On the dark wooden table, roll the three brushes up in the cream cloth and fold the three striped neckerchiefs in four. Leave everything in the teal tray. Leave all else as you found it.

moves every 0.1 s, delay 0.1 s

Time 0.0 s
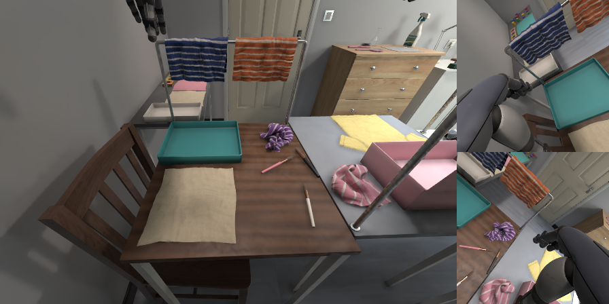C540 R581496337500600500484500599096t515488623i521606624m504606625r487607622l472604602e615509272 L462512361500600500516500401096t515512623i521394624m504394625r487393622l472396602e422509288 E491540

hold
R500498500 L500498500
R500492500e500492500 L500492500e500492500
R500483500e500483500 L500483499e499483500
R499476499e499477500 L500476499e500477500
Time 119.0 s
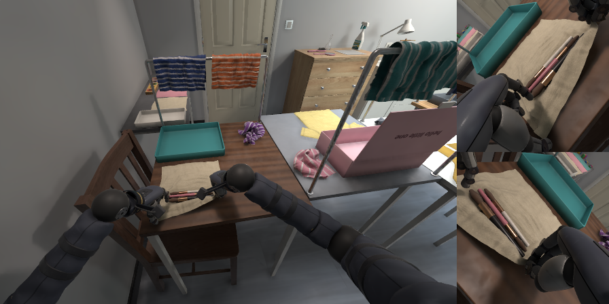C540 R491634348498600502452497588000t518550619i517561625m505542623r488548622l472550609e573615296 L442637335501600505480505402045t515494624i515413625m506456575r490460566l479461559e394619247 E491540

L500502502t500495500i500506500
L500502502t500495500i500505500
L500502502t500496500i500505500
L500502502t500492500i500505500
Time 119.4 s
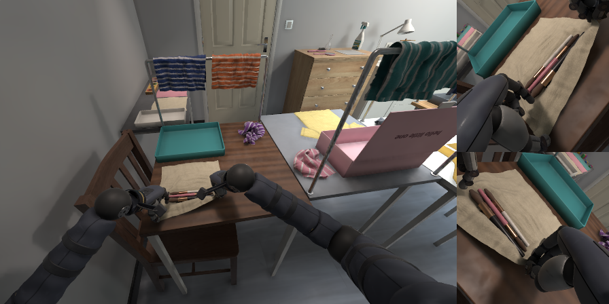C540 R491634348498600502452497588000t518550619i517561625m505542623r488548622l472550609e573615296 L442638336500600504480504402035t515489624i515420625m506456575r490460566l479461559e395619248 E491540

L500502502t500496500i500505500
Lt500496500i500504500
L500501501t500497500
Lt500499500i499500500
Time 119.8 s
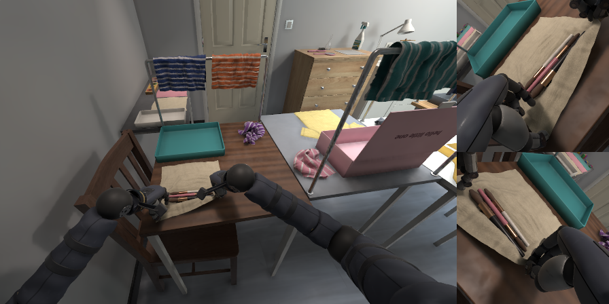C540 R491634348498600502452497588000t518550619i517561625m505542623r488548622l472550609e573615296 L442638337500600504480504402027t515483624i515426625m506456575r490460566l479461559e395619248 E491540

Lt500490498i501511498m500500498r500500499l500500499
Lt500498500i500501500m500500499r500500499l500501500
Lt500491499i501509499m500500499l500500499
L500502499t499503501i499495501m500500501r500500501l500500501
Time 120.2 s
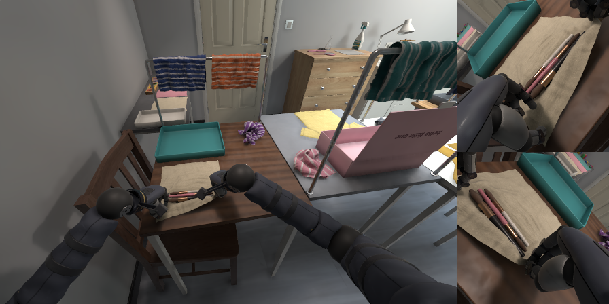C540 R491634348498600502452497588000t518550619i517561625m505542623r488548622l472550609e573615296 L442639337500600504480504402019t515478624i516431625m506457573r490460565l479461559e395619248 E491540

L500504499t500503501
L500505500
L500504500t500502500
L500504500
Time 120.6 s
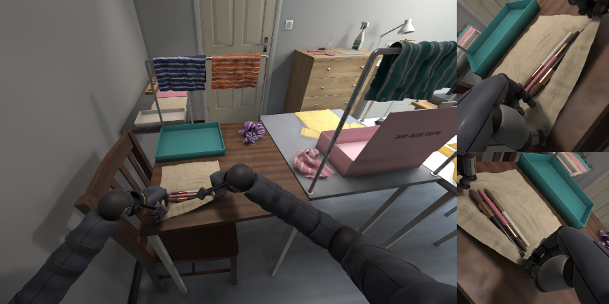C540 R491634348498600502452497588000t518550619i517561625m505542623r488548622l472550609e573615296 L442640337500600504480504402023t515480625i515427625m506457574r490460566l479461560e395619248 E491540

L500504500
L500505500
L500504500
L500503500
